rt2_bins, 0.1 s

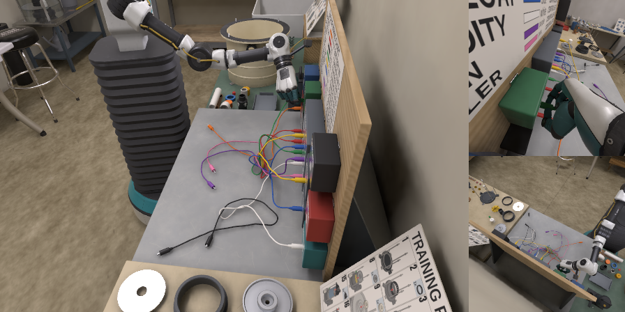R 614 -475 953, 40 -14 -91, -32 -95 1, 1, tips 14 36 105, 19 57 108, 7 45 63, -10 43 55, -22 42 51. Base. Camera 307 -1494 1583, 4 77 -64, 99 -10 -5

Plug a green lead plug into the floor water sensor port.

0 125 128 128 128 128 128 254 127 124 132 127 132 131 128 128 128 128 128 128 128 128 128 128 128 128
